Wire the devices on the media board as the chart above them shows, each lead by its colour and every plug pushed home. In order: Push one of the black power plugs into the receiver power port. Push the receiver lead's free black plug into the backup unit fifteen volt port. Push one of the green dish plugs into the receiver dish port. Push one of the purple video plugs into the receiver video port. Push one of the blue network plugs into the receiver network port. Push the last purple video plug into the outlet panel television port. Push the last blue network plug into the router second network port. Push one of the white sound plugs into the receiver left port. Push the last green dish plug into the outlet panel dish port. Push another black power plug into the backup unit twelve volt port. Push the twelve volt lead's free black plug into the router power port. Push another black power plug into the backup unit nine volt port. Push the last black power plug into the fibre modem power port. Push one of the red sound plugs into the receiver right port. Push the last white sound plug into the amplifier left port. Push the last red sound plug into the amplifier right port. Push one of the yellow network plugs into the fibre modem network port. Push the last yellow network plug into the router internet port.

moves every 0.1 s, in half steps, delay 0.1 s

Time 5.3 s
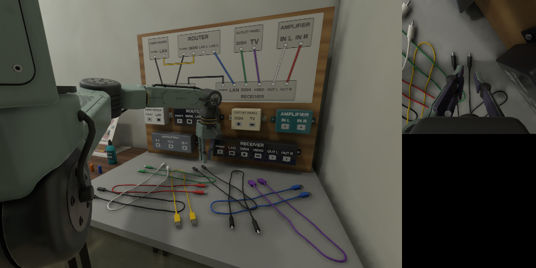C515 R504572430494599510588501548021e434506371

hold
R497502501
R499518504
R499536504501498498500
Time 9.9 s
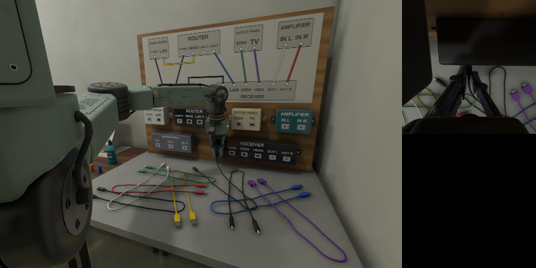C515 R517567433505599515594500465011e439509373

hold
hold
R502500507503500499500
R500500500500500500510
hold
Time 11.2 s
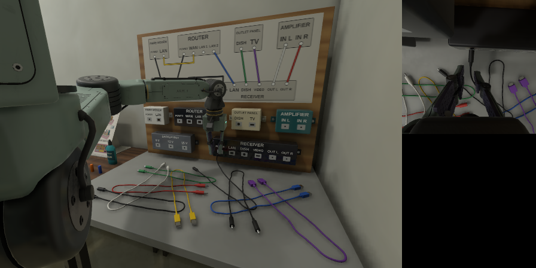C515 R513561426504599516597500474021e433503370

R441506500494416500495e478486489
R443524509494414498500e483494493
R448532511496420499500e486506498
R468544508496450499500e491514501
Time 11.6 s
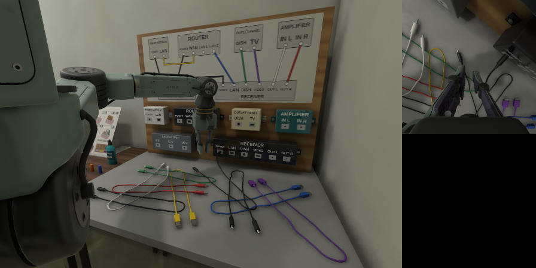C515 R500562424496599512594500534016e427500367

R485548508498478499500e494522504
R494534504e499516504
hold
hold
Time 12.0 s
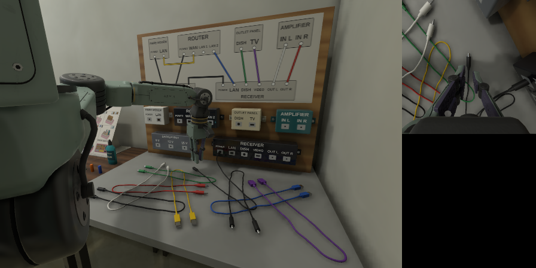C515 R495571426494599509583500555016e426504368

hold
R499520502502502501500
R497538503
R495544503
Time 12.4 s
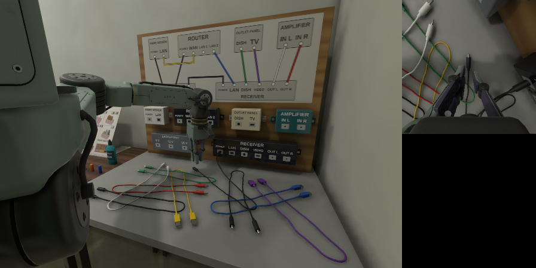C515 R495572426494599510584500555016e425504368

R495540503
R497534503
R499526502
R499514502
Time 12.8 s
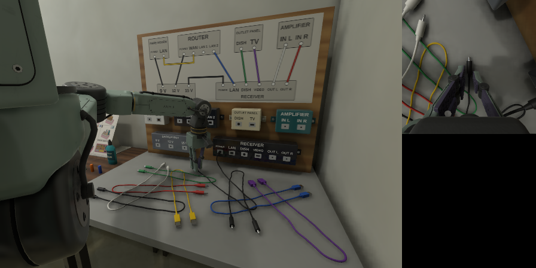C515 R494581427494599510584500554016e425509369

hold
R500500500
hold
R500500500500500500492
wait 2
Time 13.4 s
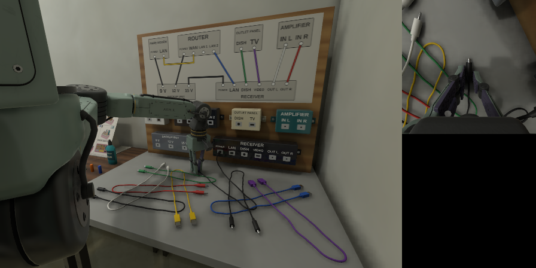C515 R494583427494599510584500554015e425510369

hold
hold
hold
hold
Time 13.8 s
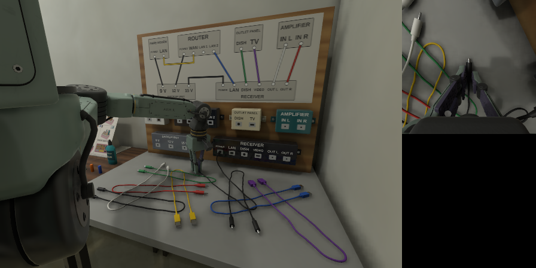C515 R494583427494599510584500554011e425510369

hold
R501474498e501480496
R499444496500504500490e497462491
R492418480502518501500
R479412462501534503500
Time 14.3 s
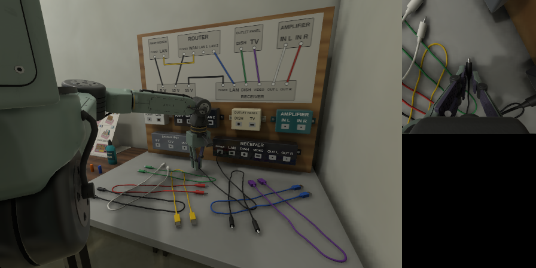C515 R494577426494599510585500553011e425506368

R455418452501548503500
R430434456502558501500e417470446
R413464491504562501500e418492448
R412490532504564501500e436520464
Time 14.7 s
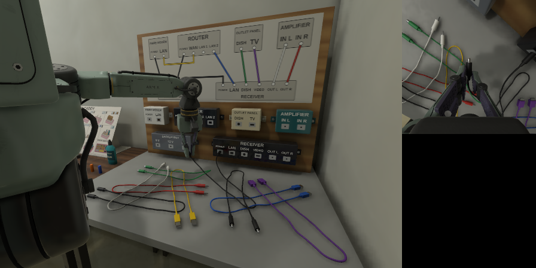C515 R485560417497599515598500522011e411498359

R441512573502562501500e474538496
R472526598502558501500e512544523
R500540590504544501500e534542536
R511546577504528501500e541538536
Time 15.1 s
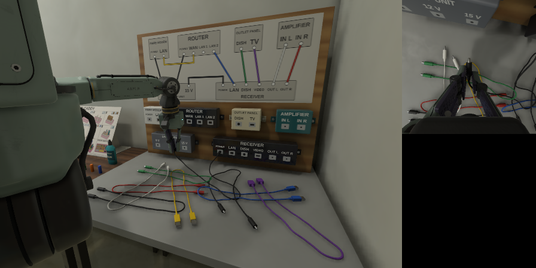C515 R472560430504599516597499477011e405504357

R514530559504512501500
R516510543
R510502522
R502500507
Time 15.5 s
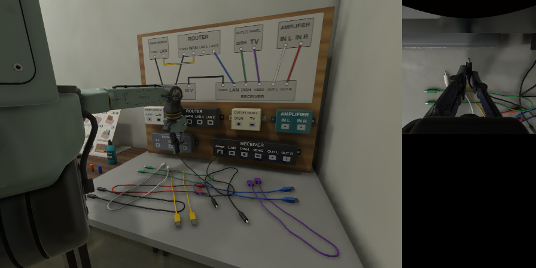C515 R474567444506598516593500464011e413510364

R499500502
hold
hold
R503500505
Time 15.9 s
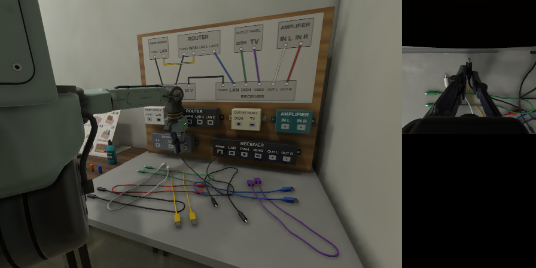C515 R475567445506598517594500465011e414510364

R505502510
R505502510
R503502509501500498500
R503500509
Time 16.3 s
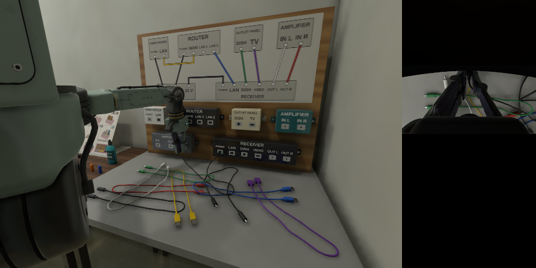C515 R476567446506598517593500464011e416511365

R505500512
R506500514
R508500515
R507500517504500499500
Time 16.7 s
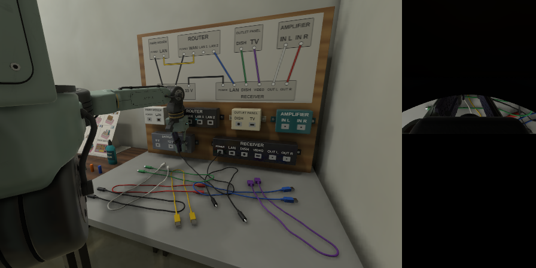C515 R476567447506599516594500465011e417512366

R508500520507500498500
R508500520
hold
hold
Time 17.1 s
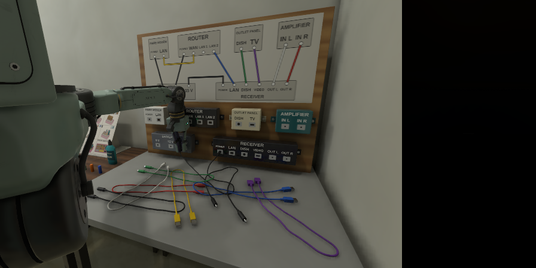C515 R476567449506599516594500465011e418512367

R502500507503500499500
R500500500501500498510
hold
R500500500502500501500
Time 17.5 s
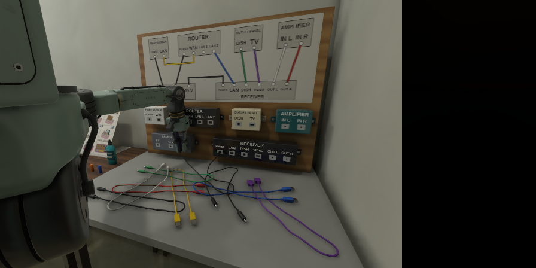C515 R476567449506599516594500465013e418512367

hold
R499498496
R492482479e481480488
R483464457500496500500
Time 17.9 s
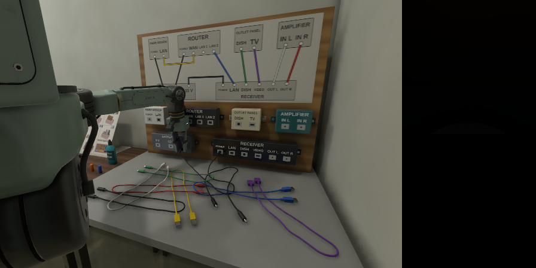C515 R476567448506598516594500465021e418512366

R465454432498474499500
R453458418496448499500e436458450
R446474419496428501500e443454448
R448492428496416501500e457464457
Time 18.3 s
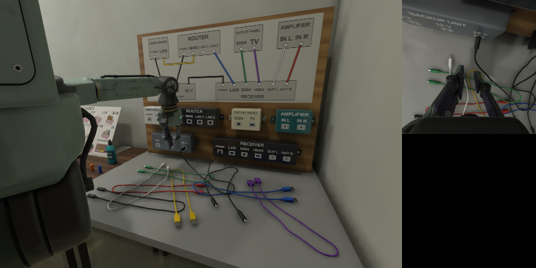C515 R468558433502599517600500491021e407504358

R448504445494412498500e467474464
R443508461494410498500e476478471
R437510482494410498500e483486480
R434514497496412499500e488494486
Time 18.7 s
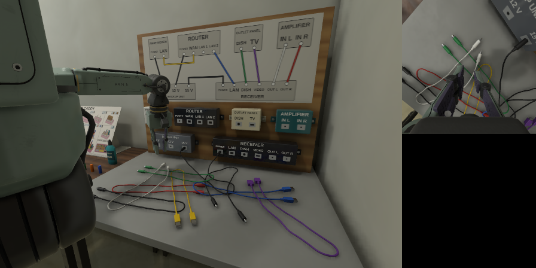C515 R456558422493599512584499554021e399497349

R431526513497414497500e492504493
R434538523497422497500e494512500
R452550518499448497500
R479550508500480500500
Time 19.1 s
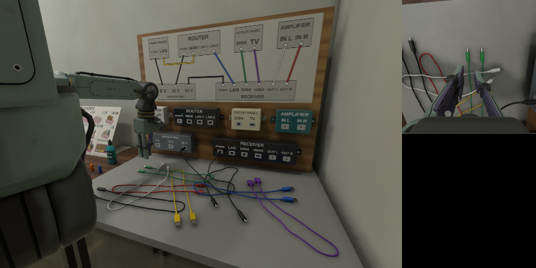C515 R442565425490599504539500592021e397498348

R493534502
hold
hold
hold
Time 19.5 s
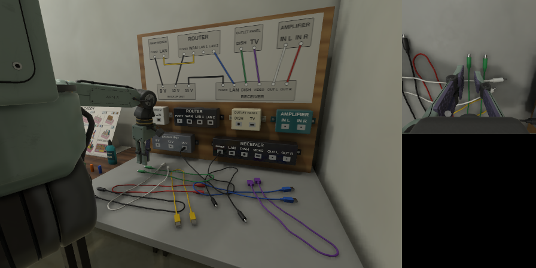C515 R440571425490599504535500594021e396501348

R497520501
R496538501
R496544501500502500500
R495538503e499514504
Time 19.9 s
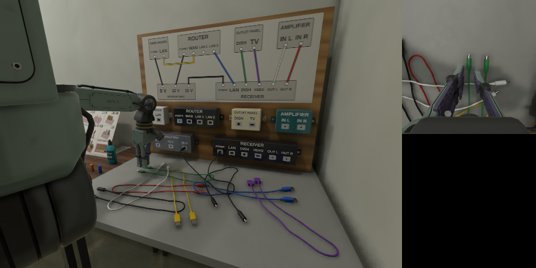C515 R440576425490599504535500594021e395504349

R497532501e503508505
R497526501
R498516499
hold
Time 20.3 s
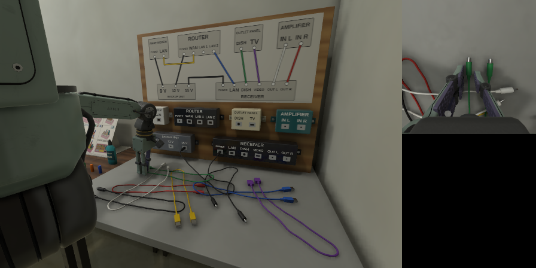C515 R439583425490599504536500593021e395506350

R500500500500500500487
hold
hold
hold
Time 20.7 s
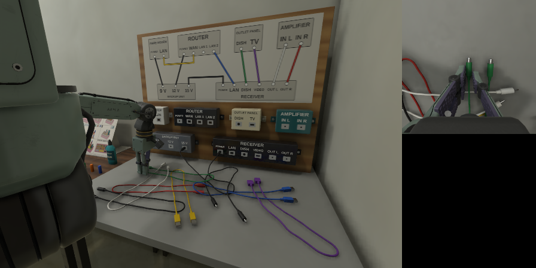C515 R439583425490599504536500593012e395507350

hold
hold
hold
R500500500500500500506
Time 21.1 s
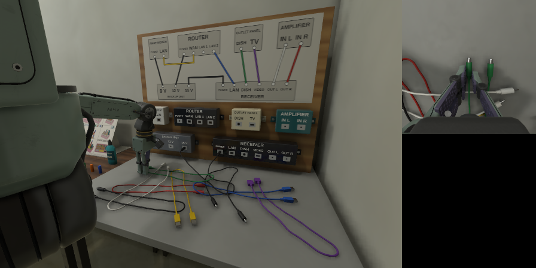C515 R439583425490599504536500593011e395507349

hold
hold
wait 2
R500470500
R507440498500504500490
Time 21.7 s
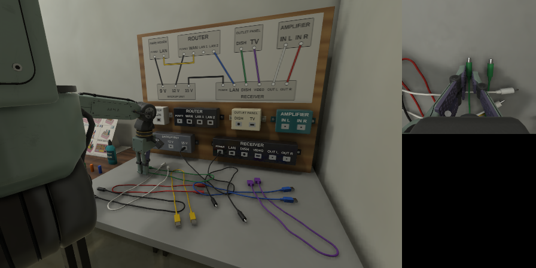C515 R439583425490599504536500593011e395507350

R532418493500518500500
R559418486500532500500e520456502
R590434476499546502500e529460509
R605462467499552502500e532480519
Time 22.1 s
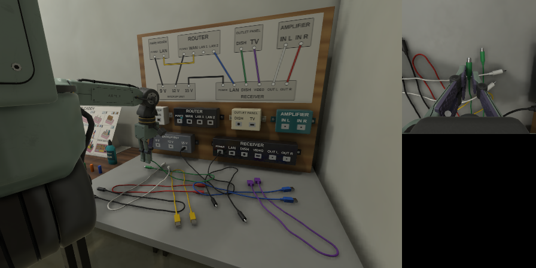C515 R446567424490599506548499588011e397499349

R615482462500554500500e534492524
R613490463500550500500e538496527
R618492460498552499500e544502533
R615494462498552499500e550498533
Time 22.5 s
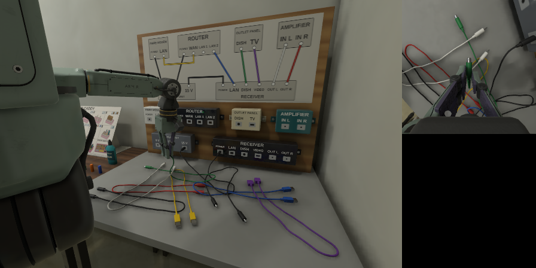C515 R470561417492599510578500563011e405496354

R615494462500552500500e555498532
R615492462501550498500e558504534
R618492460501552498500e565506534
R615494462500552500500e571506534
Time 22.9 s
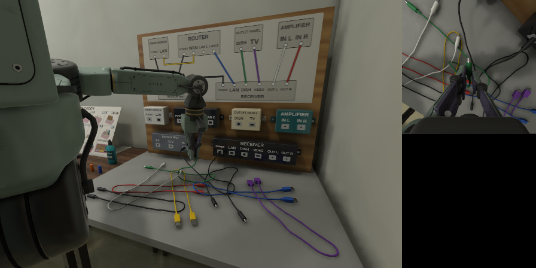C515 R495560408496599512596501528011e417496362

R616496466500552500500e578508532
R619500478499554497500e584516532
R614514505501554498500e591524530
R600528535501546498500e588534526
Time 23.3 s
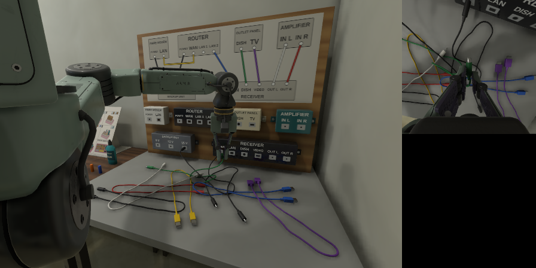C515 R521559402501599512599501488011e434498369

R575538560501530498500e577538521
R548538572501512498500e561534513
R528524568503504499500
R517508550
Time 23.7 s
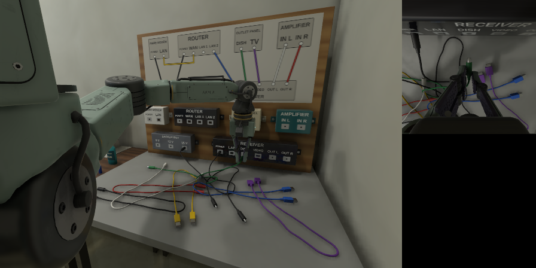C515 R538566413504599510594500465011e452506374

R508500528
hold
R497498503
hold
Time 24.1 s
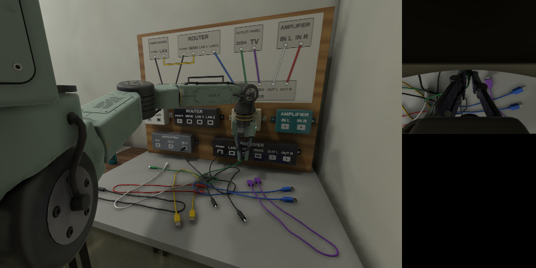C515 R541567420504599511593500464011e456508374

hold
hold
R501500503
R502500507498498499500
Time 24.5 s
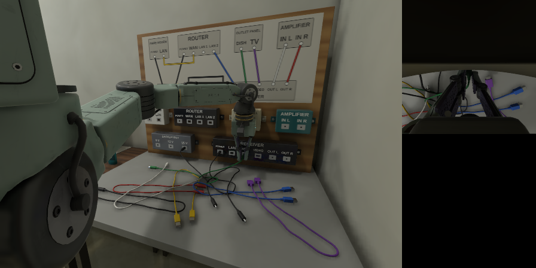C515 R540567420504599512593500464011e456508374

R503500509
R505500510
R505500510503500499500
R503500509505500497500
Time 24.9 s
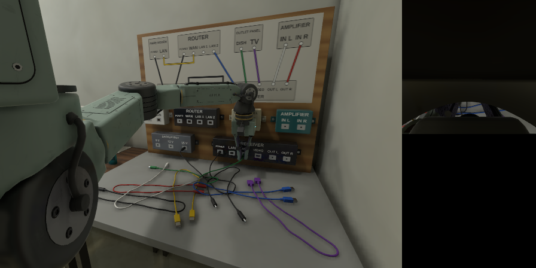C515 R541567422504599511594500465011e458508374

R503500511508500496500
R505500512509500497500
R506500514
R506498519508500496500
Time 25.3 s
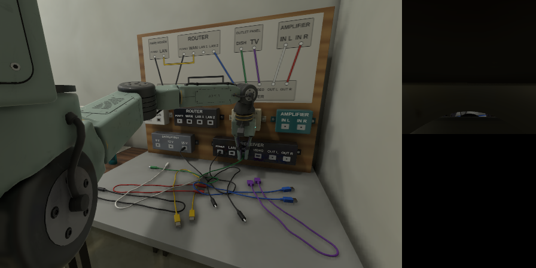C515 R541567422505599514594500465011e457508374

R508498520
R507498517
hold
hold
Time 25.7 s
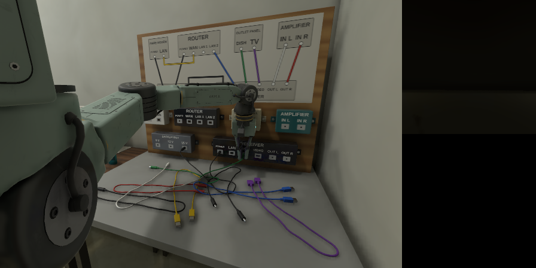C515 R542567424505599515594500465011e458509374

R502498507503500499500
R500500500500500500510
hold
hold
hold
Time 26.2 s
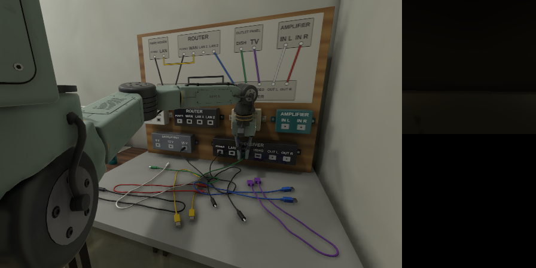C515 R542567424505599515594500465017e458509375

R497496495
R491480476e482480496
R484462453500498500503e469464492
R488460420498488499500e465464491
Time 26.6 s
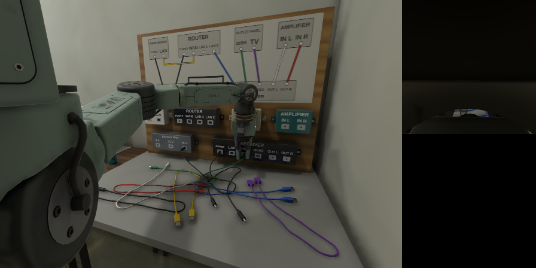C515 R541566422505599515594500465021e456507374

R497474394496478501509e478466491
R511504388496470501500e496478494
R521532395496464501500e513492498
R517552436496474501500
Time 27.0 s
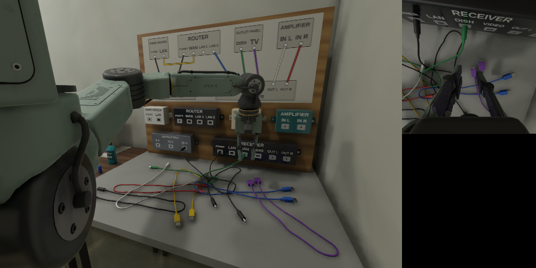C515 R541560401504599515598500479030e450500372

R509554480497490501500
R503534499
R500512500
hold
